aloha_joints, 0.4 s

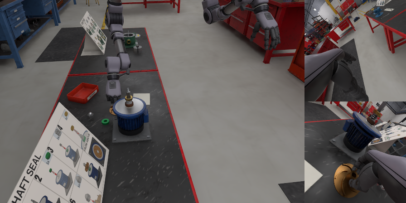R joints -13 8 76 -3 -28 18, 365 -354 833, -1 0 -100, 98 -19 -1, 23, tips 15 28 124, 22 67 125, 5 65 125, -12 43 56, -28 40 51. L joints 14 12 109 11 -86 4, 532 326 1150, 0 0 -100, -100 0 0, 96, tips 15 12 123, 26 -105 124, 5 -106 125, -16 -106 122, -40 -102 103. Torso joints 699. Base. Camera 1353 -480 1520, -79 25 -56, 31 95 -1
[0.236, 0.206, 1.911, 0.189, -1.494, 0.068, 1.00, 0.015, 0.012, 0.123, 0.026, -0.105, 0.124, 0.005, -0.106, 0.125, -0.016, -0.106, 0.122, -0.040, -0.102, 0.103, -0.220, 0.142, 1.322, -0.056, -0.483, 0.310, 0.24, 0.015, 0.028, 0.124, 0.022, 0.067, 0.125, 0.005, 0.065, 0.125, -0.012, 0.043, 0.056, -0.028, 0.040, 0.051, 0.699, 0.000, 0.000, 0.000]

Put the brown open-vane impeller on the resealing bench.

[0.236, 0.206, 1.911, 0.189, -1.494, 0.068, 1.00, 0.015, 0.012, 0.123, 0.026, -0.105, 0.124, 0.005, -0.106, 0.125, -0.016, -0.106, 0.122, -0.040, -0.102, 0.103, -0.241, 0.147, 1.387, -0.060, -0.527, 0.324, 0.30, 0.015, 0.024, 0.124, 0.023, 0.072, 0.125, 0.005, 0.070, 0.125, -0.012, 0.042, 0.057, -0.028, 0.039, 0.052, 0.699, 0.000, 0.000, 0.000]
